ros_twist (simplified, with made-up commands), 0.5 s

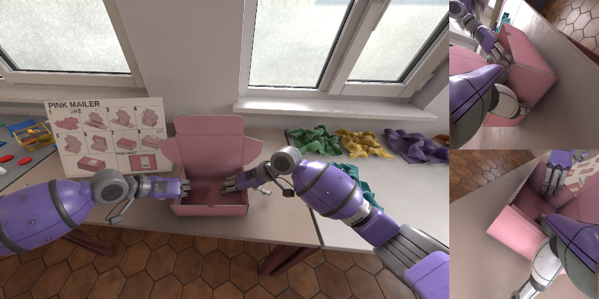R 465 -77 803, 11 -7 -99, 6 100 -6, 96, tips 15 -36 106, 21 130 107, 3 130 108, -13 131 104. L 462 172 823, 49 -2 -87, -4 100 -4, 3, tips 14 -49 123, 22 -66 124, 4 -68 124, -13 -69 121. Base. Head 0 43. Camera 170 0 1308, 73 0 -68, 0 -100 0

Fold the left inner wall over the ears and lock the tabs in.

right_twist: {linear: {x: 0.000, y: 0.000, z: 0.000}, angular: {x: 0.00, y: 0.00, z: 0.00}}
right_gripper: {position: 0.096}
right_thumb: {thumb_x: 0.000, thumb_y: 0.000, thumb_z: 0.000}
right_index: {index_x: 0.000, index_y: 0.000, index_z: 0.000}
right_middle: {middle_x: 0.000, middle_y: 0.000, middle_z: 0.000}
right_ring: {ring_x: 0.000, ring_y: 0.000, ring_z: 0.000}
left_twist: {linear: {x: -0.001, y: 0.000, z: -0.006}, angular: {x: -0.01, y: -0.32, z: -0.01}}
left_gripper: {position: 0.000}
left_thumb: {thumb_x: 0.000, thumb_y: 0.000, thumb_z: 0.000}
left_index: {index_x: 0.000, index_y: 0.000, index_z: 0.000}
left_middle: {middle_x: 0.000, middle_y: 0.000, middle_z: 0.000}
left_ring: {ring_x: 0.000, ring_y: 0.000, ring_z: 0.000}
cmd_vel: {linear: {x: 0.000, y: 0.000}, angular: {z: 0.000}}
head: {pan: 0.00, tilt: 0.00}
